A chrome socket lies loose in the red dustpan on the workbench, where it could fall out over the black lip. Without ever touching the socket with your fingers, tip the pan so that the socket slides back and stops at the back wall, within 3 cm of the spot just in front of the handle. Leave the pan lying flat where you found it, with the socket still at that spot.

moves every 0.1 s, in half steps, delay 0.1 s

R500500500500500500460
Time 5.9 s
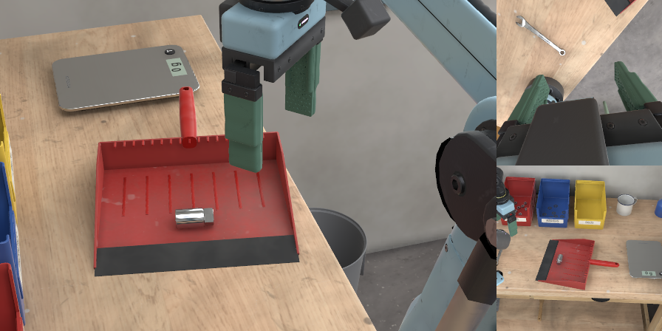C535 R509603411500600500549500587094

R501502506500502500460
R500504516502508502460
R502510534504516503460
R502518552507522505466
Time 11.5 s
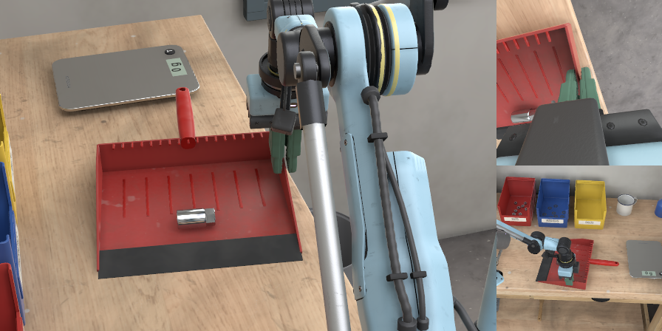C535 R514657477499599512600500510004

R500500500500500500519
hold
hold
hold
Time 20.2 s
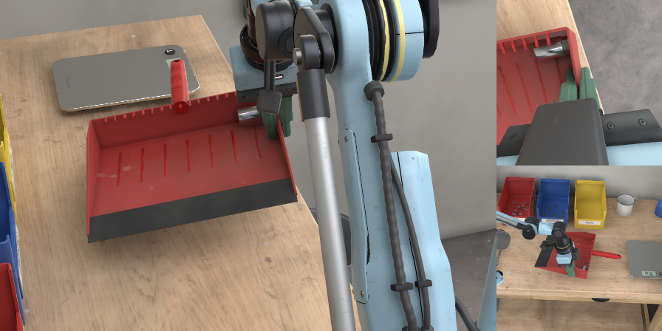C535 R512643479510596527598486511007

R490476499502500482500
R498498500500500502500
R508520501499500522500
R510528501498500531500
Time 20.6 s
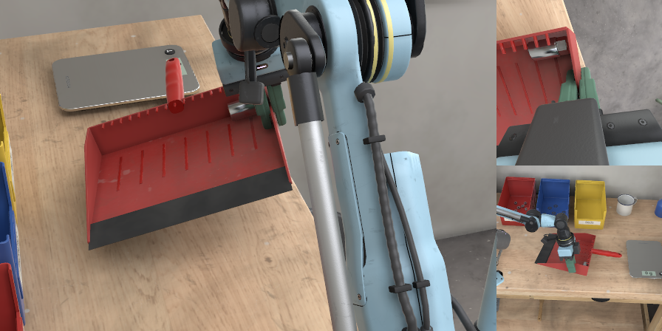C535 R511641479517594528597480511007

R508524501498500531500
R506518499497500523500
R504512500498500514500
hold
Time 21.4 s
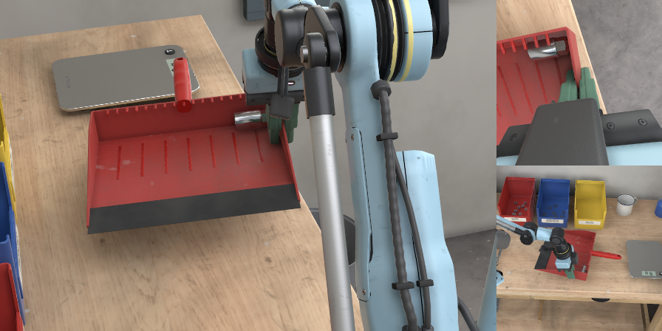C535 R513646479500596526599498511007

R490464499503500473500
R488466498502500471500
R486468498503500473500
R488476500503500479500
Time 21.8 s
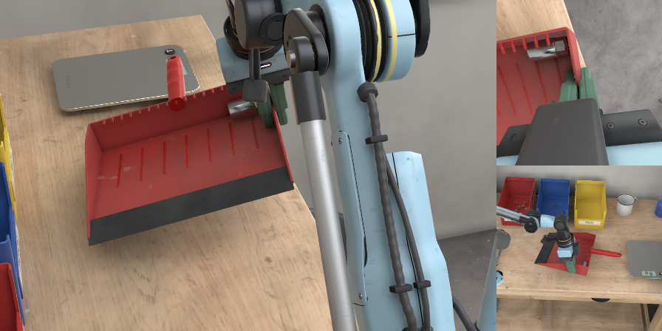C535 R511639479519594528597477511007

R498496500500500500500
R508518501497500523500
R512526502498500531500
R512526500498500531500
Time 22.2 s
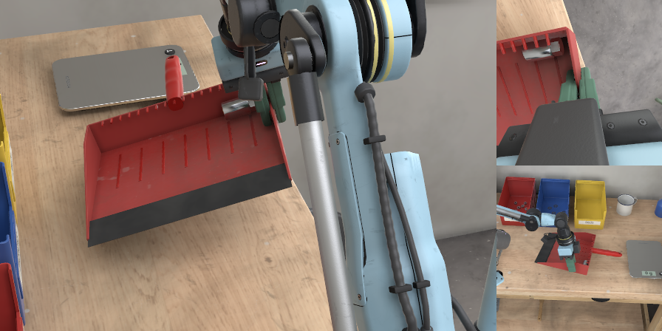C535 R511640479516595528597480511007

R508522501498500529500
R506520499497500525500
R504512500498500516500
hold
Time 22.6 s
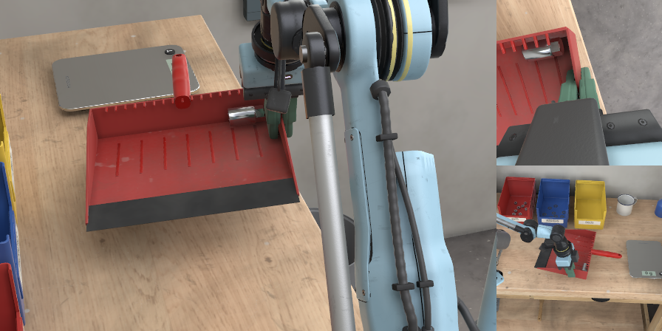C535 R513645479499596526599498511007

hold
R498498500
hold
hold
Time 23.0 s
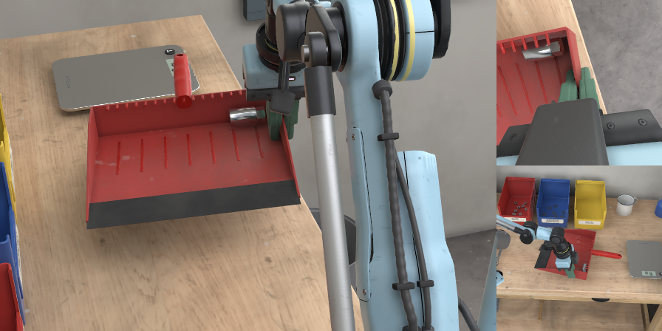C535 R513645479498596526599499511007

R496480499500500486500
R490460499502500471500
R486452498504500465500
R486458498504500467500
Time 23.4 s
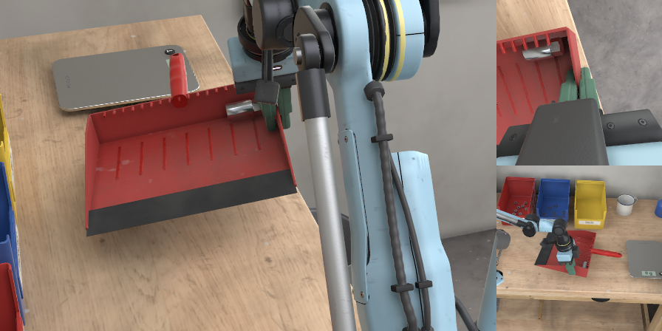C535 R512640479512595527598484511007

R486464498504500471500
R486474500503500477500
R498496500500500500500
R510518501497500523500
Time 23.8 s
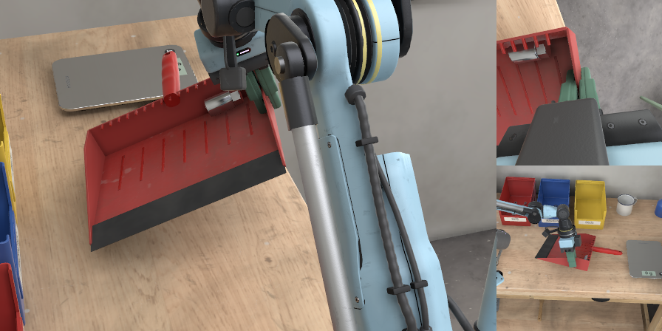C535 R509634479531590529593465510007

R514530500496500533500
R512534500498500534500
R510544501498500534500
R508550501496500531500
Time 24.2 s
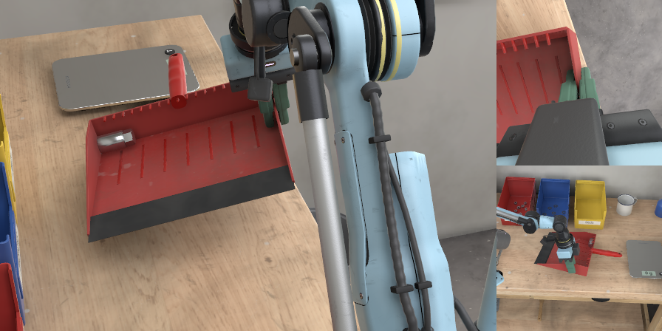C535 R512641479510595528598486511007

R504534501496500519500
R502512500499500510500
hold
hold
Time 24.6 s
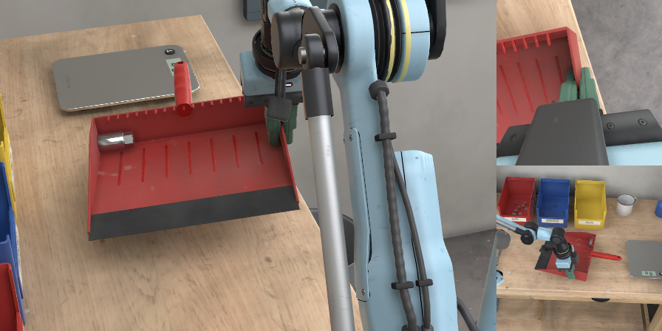C535 R513647479500596527599497511007

R500510500498500516500
R502524500496500529500
R504530501497500537500
R502528502497500537500
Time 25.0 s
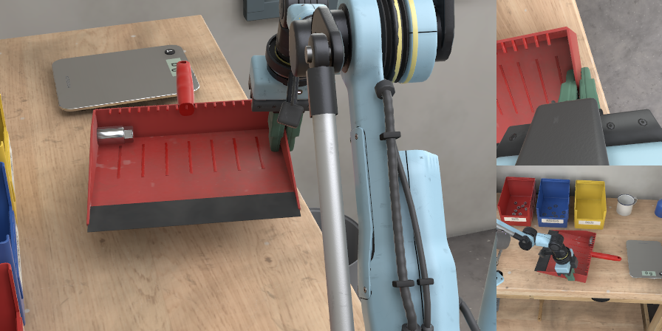C535 R513651479488596525599509511007

R500528500497500537500
R498528498496500535500
R498526498496500533500
R496522500497500527500
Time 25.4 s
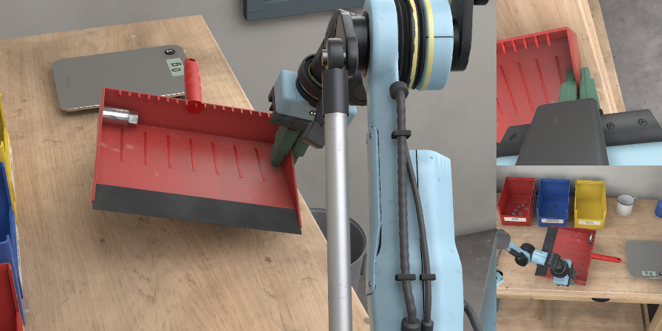C535 R513658479462590523593536511007

R498500500499500504500
R502478500502500482500
R502478500503500473500
R502490500503500475500
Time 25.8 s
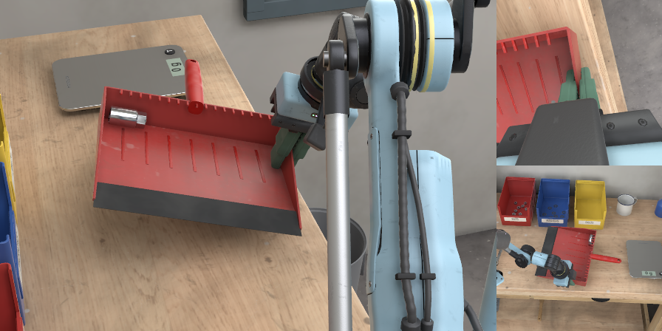C535 R514656479468592523595530511007

R502504500502500484500
R500516500503500490500
R498514500501500496500
R498504498
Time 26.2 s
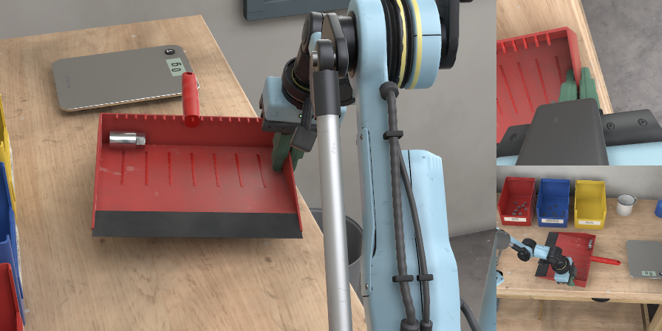C535 R514658479482595525598516511007

R500498498499500504500
hold
hold
R500496500501500512500
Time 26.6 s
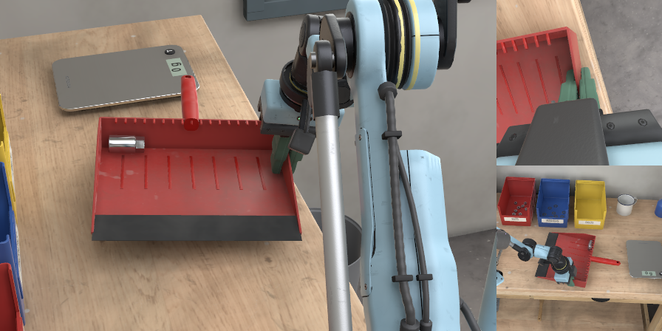C535 R514659479482595525598516511007

R500492500502500520500
R498494500500500528500
R496500500498500532500
R494508499496502533500
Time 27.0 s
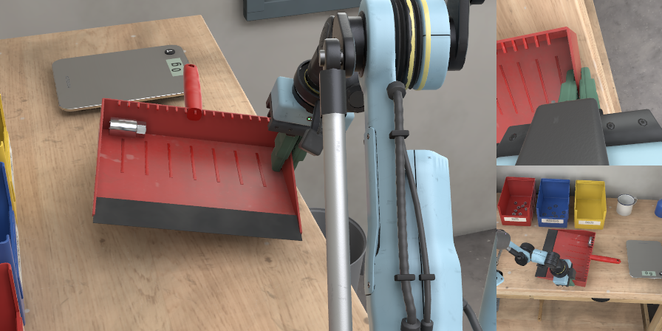C535 R514658479468591525595530511007

R494510499497502525500
R500494500499500504500
R504476500502498484500
R504476500503500473500
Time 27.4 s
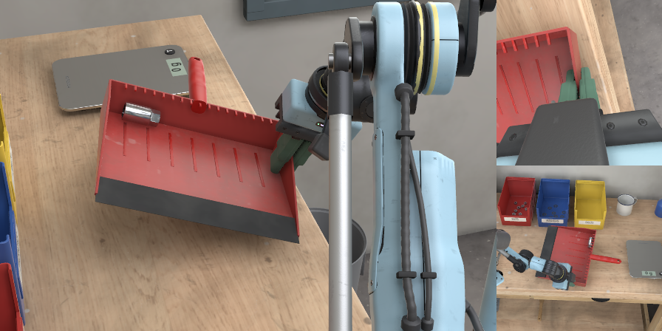C535 R513658479461589524592538510007

R502490500503500475500
R500506500501500480500
R500516500502500486500
R500512500501500494500
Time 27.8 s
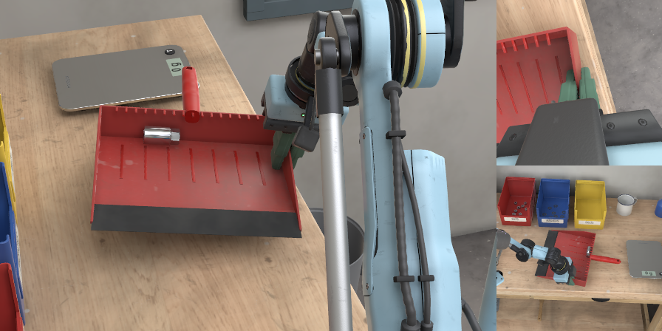C535 R514658479479594526598519511007

hold
hold
R500494500499500510500
R500492500498500516500
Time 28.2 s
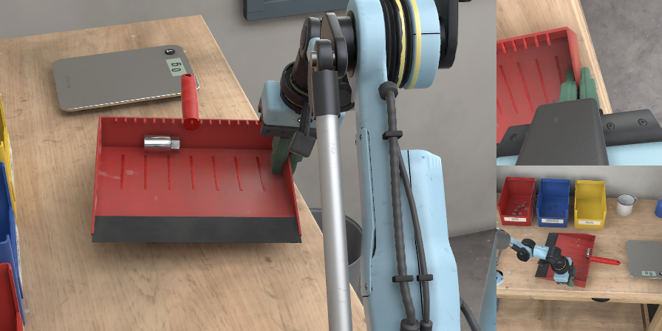C535 R514659479481595526598517511007

R498494500497500525500
R496500500498500532500
R496506499498500532500
R496508499497500527500
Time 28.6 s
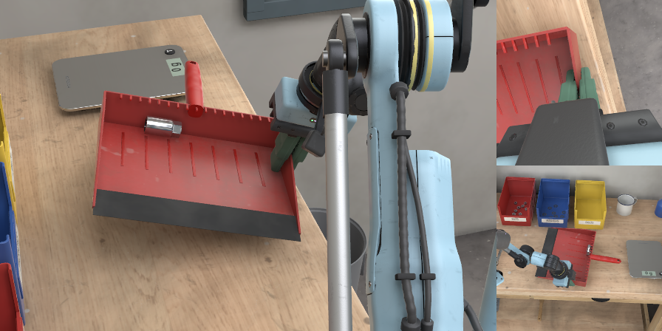C535 R513658479464590525593534511007

R500494500499500504500
R504478500502500482500
R502478500503500473500
R502490500503500475500
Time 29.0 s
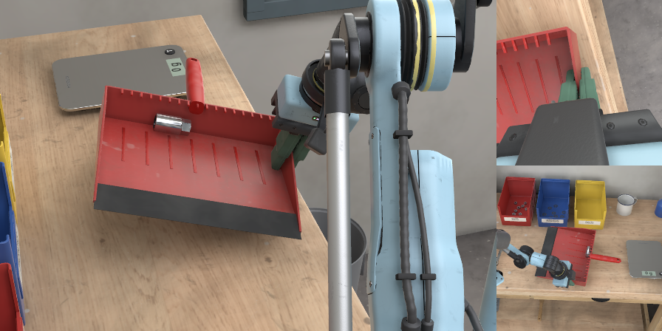C535 R514657479467591525595531511007

R500506500502500482500
R498516500502500488500
R500512500501500494500
hold
